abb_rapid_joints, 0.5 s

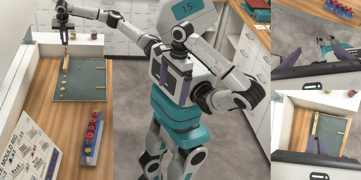R joints 126 71 -119 52 -97 101 -93, 396 -709 233, -7 -20 -98, -93 36 0, 13. L joints 161 47 -104 105 -32 114 -115, 252 215 455, 0 0 -100, 0 -100 0, 128. Torso joints 399. Base. Camera 870 970 1169, -41 -69 -60, -88 47 7
T_ROB_R: MoveAbsJ [126.2,71.1,-119.1,51.7,-97.5,100.6,-93.4], vmax, fine, tool0;
T_ROB_R: g_MoveTo 13.3;
T_ROB_L: MoveAbsJ [161.2,46.5,-104.4,104.5,-31.8,113.7,-115.3], vmax, fine, tool0;
T_ROB_L: g_MoveTo 128.0;
Set_torso [398.9];
Set_base [0.0,0.0,0.0];

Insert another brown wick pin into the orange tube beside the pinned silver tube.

T_ROB_R: MoveAbsJ [130.8,72.7,-118.2,77.2,-92.3,108.1,-67.6], vmax, fine, tool0;
T_ROB_R: g_MoveTo 0.0;
